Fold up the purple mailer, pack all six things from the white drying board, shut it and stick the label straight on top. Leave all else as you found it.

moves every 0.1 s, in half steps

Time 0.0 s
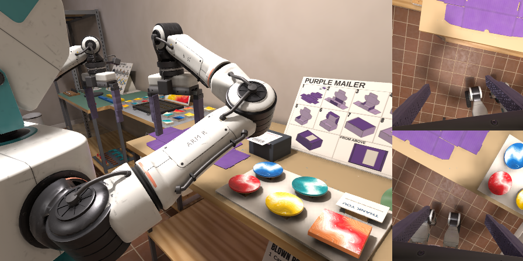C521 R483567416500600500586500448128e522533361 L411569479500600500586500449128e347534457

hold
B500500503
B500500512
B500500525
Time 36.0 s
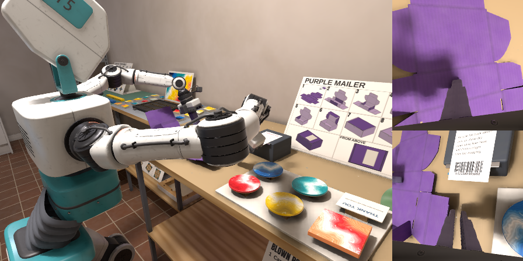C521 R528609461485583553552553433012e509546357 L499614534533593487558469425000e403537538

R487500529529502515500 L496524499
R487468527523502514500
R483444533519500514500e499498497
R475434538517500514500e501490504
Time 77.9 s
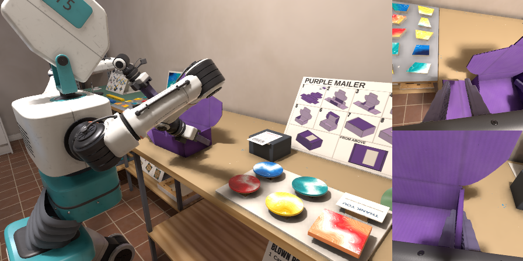C521 R504610503558560555569500427009e504527417 L449577559554583513564470429035e340532549

L435522580454510498500
L445548569452512493500
L458558554453512489500
L478538531471506491500
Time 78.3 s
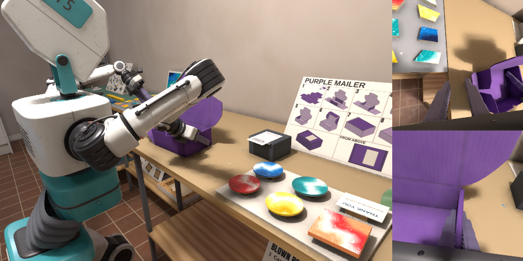C521 R504610503558561555569500427009e504527417 L438587573558579480556443440035e334544550

L493512508492502498500
L501500498
hold
hold
L502500501500500500500
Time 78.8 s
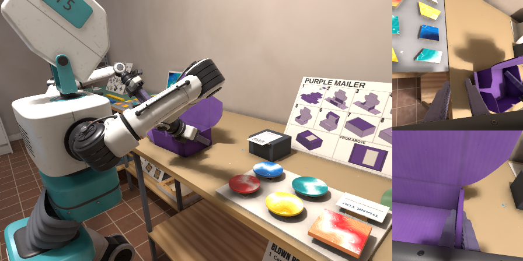C521 R504610503558560555569500427009e504527417 L438588573558578479556442440035e334545551

L499520496493500496526
L498554487482500490500
L508556475479500487500
L528524465483500486500
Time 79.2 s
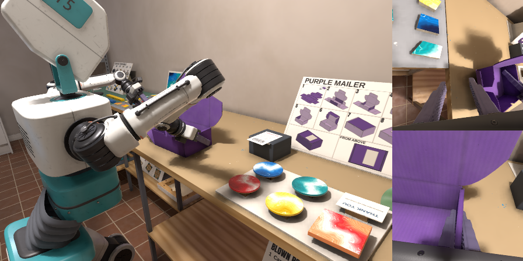C521 R504610503558561555569500427009e504527417 L438596570563572471552433447061e332550551

L545498457491492482500e490506497
L554494454497478470500e462514486
L551494457504470468500
L543494463515470480500
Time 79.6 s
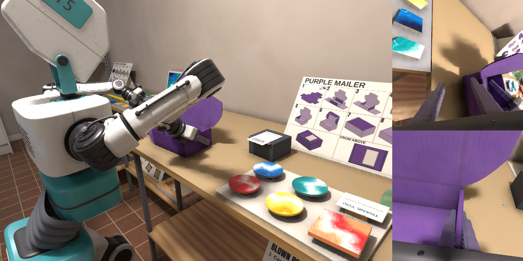C521 R504610503558560555569500427009e504528417 L449595561579558479545423455060e326553548

L541492463522474490500
L549486450513484492500e513478504
L557486440500494492500e536470513
L559490439e549470517
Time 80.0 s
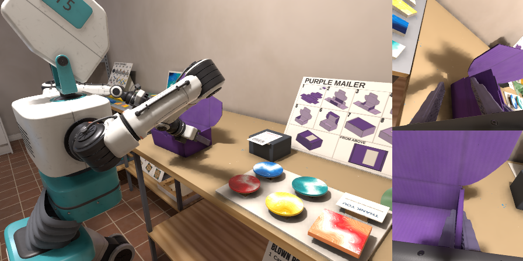C521 R504610503558560555569500427009e504528417 L459593550584553495545424454060e328549549

L556494442501502503500e562464517
L544498453512500510500
L532504464524498518500
L520510477535494523500
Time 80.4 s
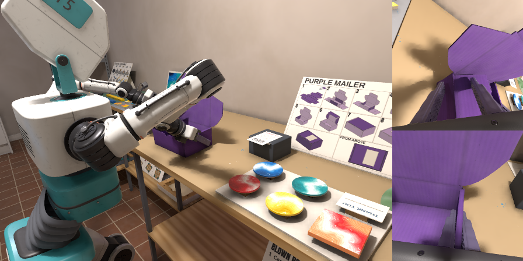C521 R504610503558561554568500427009e504527417 L469592540580559500551432447060e342540552

L512510487540492525500
L506512494543492524500
L506514495545492525500e586448485
L503526497546492521500e594456481
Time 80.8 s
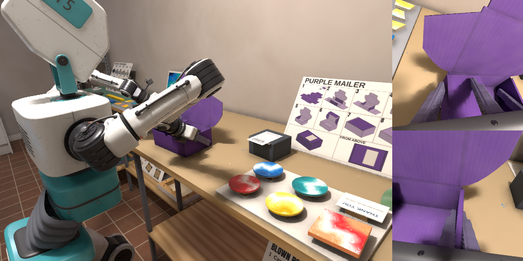C521 R504610503558561554568500427009e504527417 L471594537568569525564461433061e359529550

R501502503 L501542496547494517500e601474479
L499558497546494514500
L499562497543496509500
L501544498527498506500
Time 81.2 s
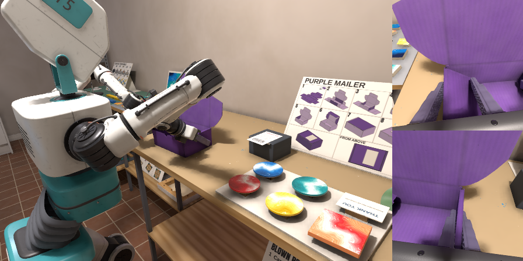C521 R504610503558561554568500427009e504527417 L472604536561561551568492427061e381527546

hold
hold
hold
L492512506496500505490
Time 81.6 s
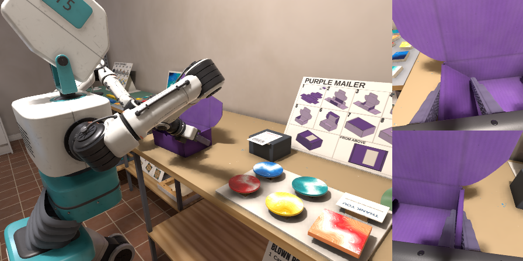C521 R504610503558561554568500427009e504527417 L472606536560559554569496428061e385528545

L486516510495500509490
L483518514495500509460
L483516515495500509460
L483516514494500511460
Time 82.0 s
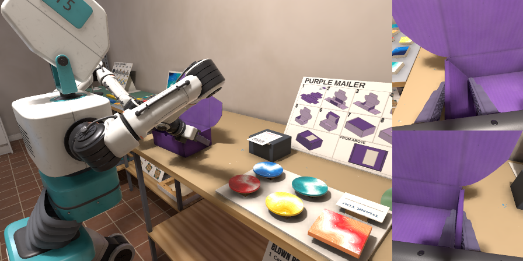C521 R504610503557561555569500427009e504528417 L469609538557564552569498427051e381528546

L484514512495498509460
L489508507498498506460e496494499
L494504506501498503477e498492499
hold
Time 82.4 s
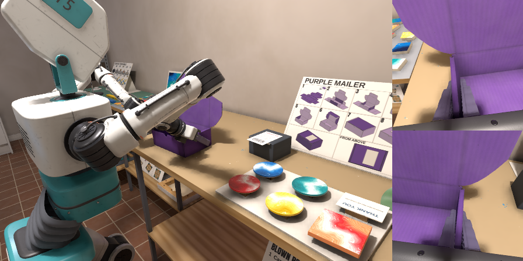C521 R504610504557561555569500428009e504527417 L466610540555567550569498428014e379528547

hold
L501504496499500502500
hold
hold
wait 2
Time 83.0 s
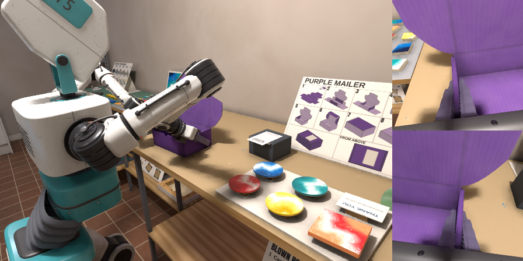C521 R504610503557561555569500427009e504527417 L466610540554567551569500428009e379527546

L504506499501500496500
L506506500506500494500e505524510
L508512502507500492500
L508518502507500492504e512536510
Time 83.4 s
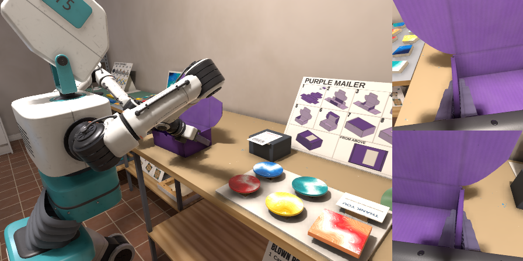C521 R504610503558561554569500427009e504527417 L467610541556564553569500427010e379530547

L508524502507500492500
L508528502504500493500
L506528502
hold
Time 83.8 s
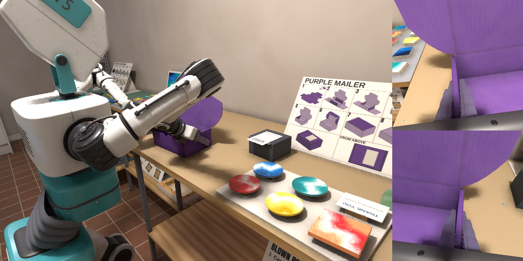C521 R504610503558561554568500427009e504528417 L467610541557561554569500427010e380533548

hold
hold
L506512502
L506500502
L506498502
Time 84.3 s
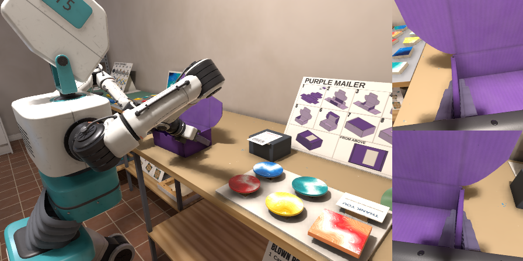C521 R504610503558561554568500427009e504528417 L467610541558561554569500427009e380533548

hold
hold
R500502500500500500500
hold
hold
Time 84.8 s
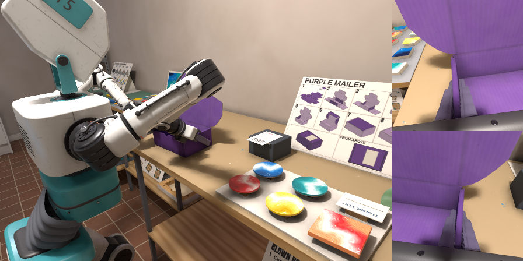C521 R504610503558561554568500427009e504527417 L467610541558561554568500427009e379533548

L502498501503498497500
R500500500500500500500
L502500501
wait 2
R500502500500500500540 L502500501501498498540
R500502500500500500540 L502500501501498498540
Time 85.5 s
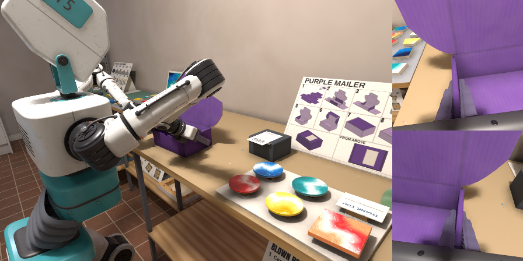C521 R504610503558561554568500427009e504527417 L467610541558561554568500427009e380533548

R500500500500500500540 L502500501501498498540
R500502500500500500540 L502500501503498497540
R502502501501500498540 L502500501501498498540
R502502501501500498540 L500504500500498500540
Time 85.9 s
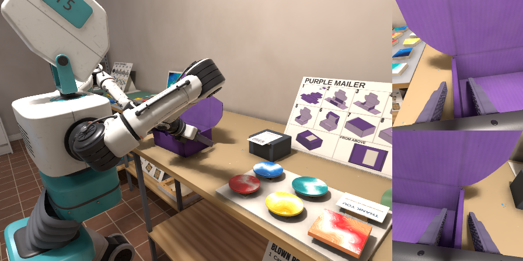C521 R504610503558561554568500427049e504527417 L468610541558560554569499427050e379533549

R500502500500500500540 L500502500503498499534
R500502500500500500540
R502500501501500498537
hold
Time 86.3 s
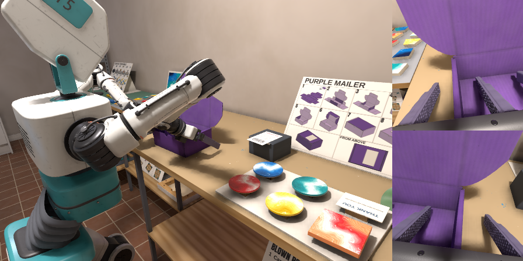C521 R504610503558561554569500427122e504527417 L468609541558560555569499427084e380533548

hold
R497496503503500499500 L500498500
R489488509503500497500 L501490503503502499500
R491460510498500499500 L502460507496502505500
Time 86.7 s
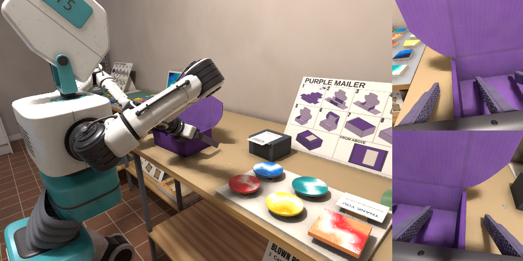C521 R503608504558560555569500427122e503527418 L468608541558561554568500427084e379533549

R498424506491500510500e486444464 L500422508489500513500e459442485
R510410482484500518500 L481408513483500515500e428440488
R521418452481500521500 L449418528474502515500e391468499
R530434430481500521500 L422436547471502512500e366500506
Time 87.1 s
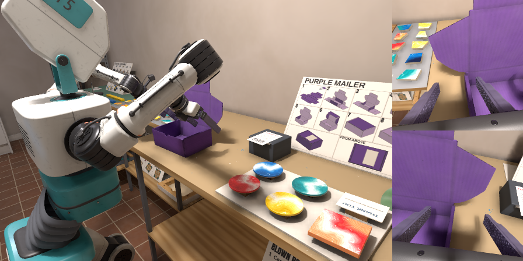C521 R506589498549573547569500427122e501515405 L461589546552574543568496426084e363523547

R537448415481500519500 L407448555472502508500
R543458402482500517500 L403458555472502508500
R550464394482500517500 L405462554474502509500
R554474387484500516500 L429472540481500507500
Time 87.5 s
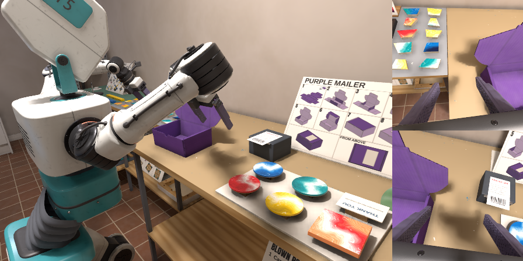C521 R516580476538585537569501428122e504517380 L440579558549583526566484427084e335531547

R558488382485500514500e501540398 L459486523490500505500
R562500381486502510500e495544404 L482496511494500505500
R562508381489502509500e493554410 L489498507
R563514379489500509500e489562415 L492498506499498502500
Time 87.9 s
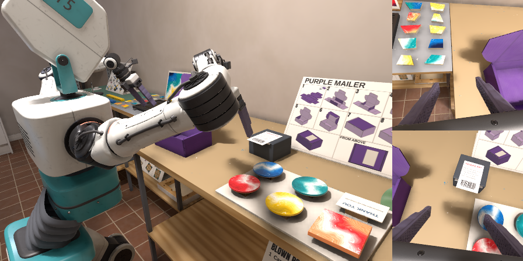C521 R528579450530590531570501429122e503527357 L436578560547585522566482427084e331534547

R564516377487500508500e485562426 L494498505
R563514379487502507500e482560436 L497500503
R562514381489502507500e481556446 L497500503
R563514379489500509500 L497500501497500501500
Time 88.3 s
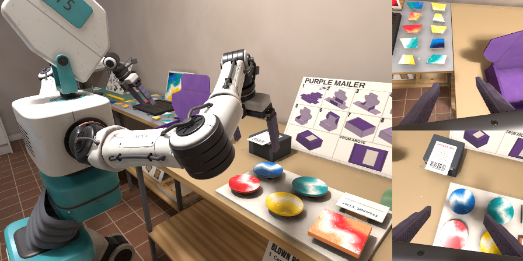C521 R542582424524594526571501429122e499541342 L435578561547585522567482428084e330535546

R562514377487500508500
R561514379487502507500 L500500500500500500500
R563514379487502507500
R563512379487502508500
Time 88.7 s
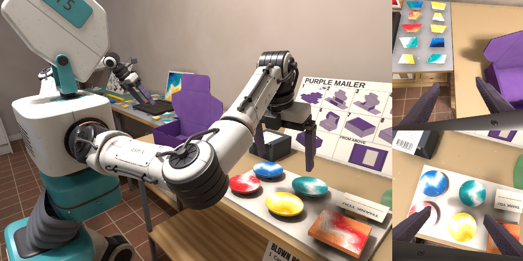C521 R555584398518596520571501430122e496550336 L435577561547586522567482428084e330535546

R562514377487502508500
R562514377487500507500
R562514377487500507500
R554532395487502507500
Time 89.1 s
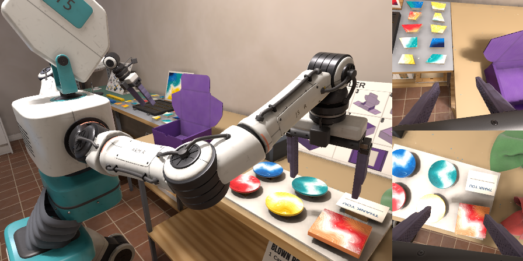C521 R568587373511598514572502431122e496550336 L435577561547586522567482428084e330535546

R539562424490502505500
R523558453
R509528478
R502506494496502499500
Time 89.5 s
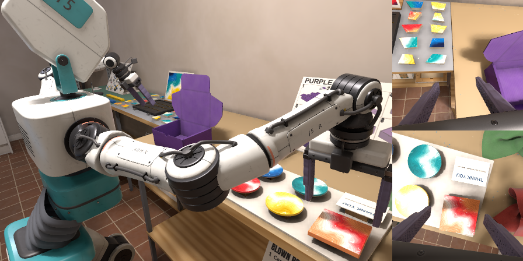C521 R572595365510599511572501430122e497552337 L435577561547586522567482428084e330535546

hold
R501502498
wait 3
R501502498
hold
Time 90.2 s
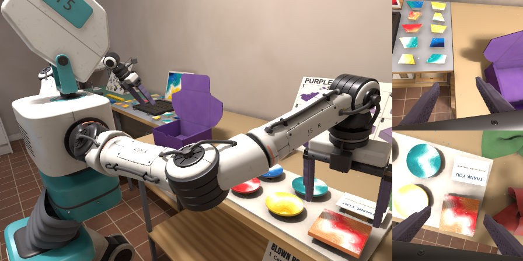C521 R572596365510599510571500430122e497552337 L435578561547586522567482428084e330535546

hold
R498504499
R498530493
R499556489
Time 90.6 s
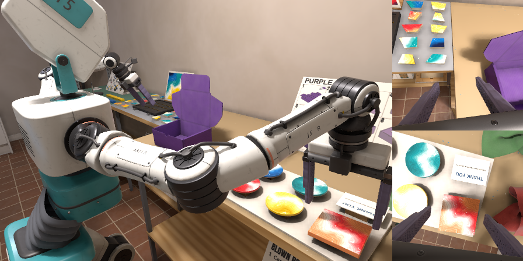C521 R572598364510599510571500430122e496553336 L435578561547586522567482428084e330535546

R499558491
R499542497
R500522500
hold
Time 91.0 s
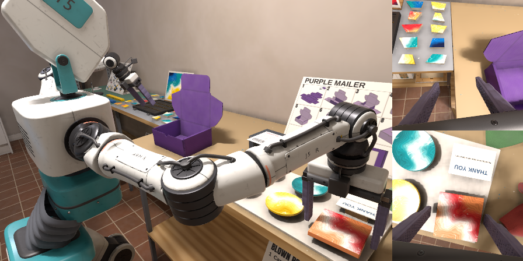C521 R571608363510599510571500430122e495556334 L435578561547586522567482428084e330535546

hold
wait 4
R499498502
hold
hold
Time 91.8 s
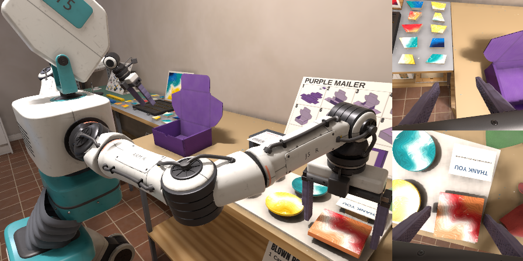C521 R571608363510599510571500430122e495556334 L435578561547586522567482428084e330535546

hold
R500500500500500500460
R500500500500500500460
R500500500500500500460
hold
R500500500500500500460
R500502500500500500490
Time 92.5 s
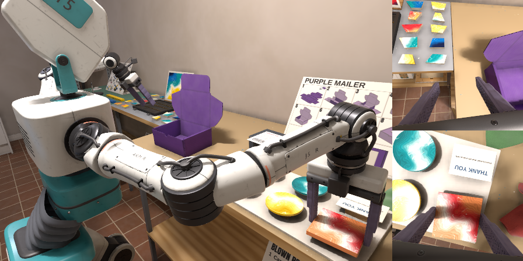C521 R571608363510599510571500430099e495556334 L435578561547586522567482428084e330535546

R500476500500500500490
R499434502500500500490
R489414522
R471424554
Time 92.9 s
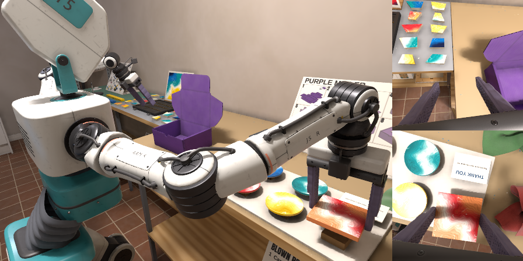C521 R570596365510599511571500430099e496553336 L435577561547586522567482428084e330535546

R453450582
R444476600
R440492605501502503500
R439498609501502503500e507480513
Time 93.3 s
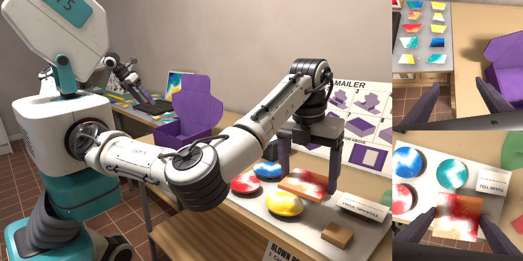C521 R561589382511599509571499430099e497551337 L435578561547586522567482428084e330534546

R438496611e511472518
R436494610e515468526
R436496610e519466533
R438496611e522462543
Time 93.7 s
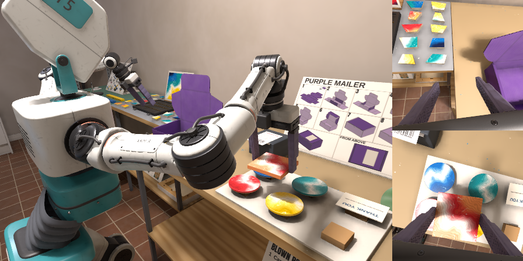C521 R547588406511599509570499429099e500544343 L435578561547586522567482428084e330535546

R438498611501502503500e522454551
R438496611e521452559
R436494610e519450567
R436496610502500501500
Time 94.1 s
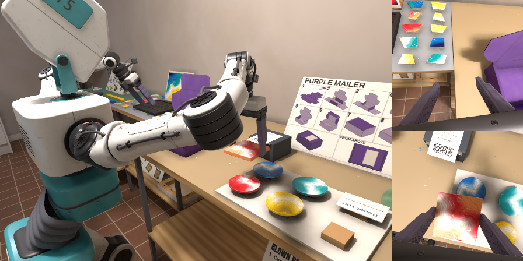C521 R532587433510599509570499428099e505533356 L435578561547586522567482428084e330535546

R438496611
R438496611504502501500
R438496611e504460595
R438496611e495460601
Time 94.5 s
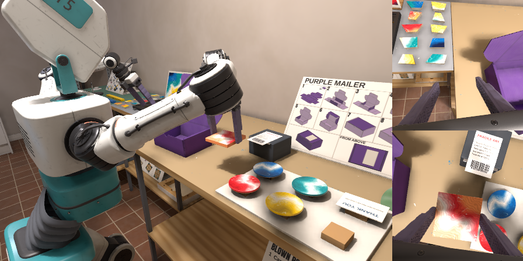C521 R520586454510599509569499427099e508524376 L435578561547586522567482428084e330534546

R436496610e490466606
R433496607e483474606
R430496604502502501500e478480604
R426496601e470484602
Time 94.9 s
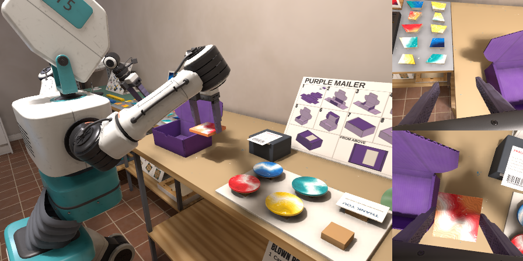C521 R504585481510599509568499427099e504518400 L435578561547586522567482428084e330535546

R423496599e463488599
R419498596e457494598
R418498596e449498595
R418502594e443504593
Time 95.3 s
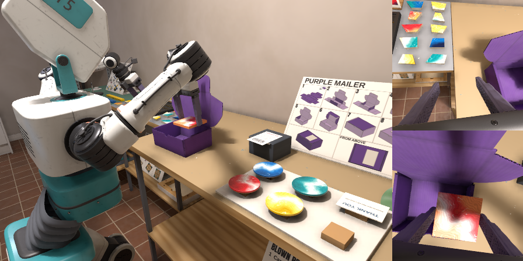C521 R486584502510599509568500427099e494516423 L435578561547586522567482428084e330535546

R434526576e455516576
R460564546e481528548
R485592522e502536528
R496602507e512538516
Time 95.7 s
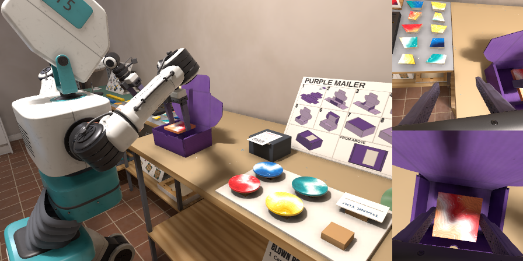C521 R476597514510599509568500427099e488522435 L435578561547586522567482428084e330535546

R499592502e513536511
R501572498e510528509
R501544498
R500518500
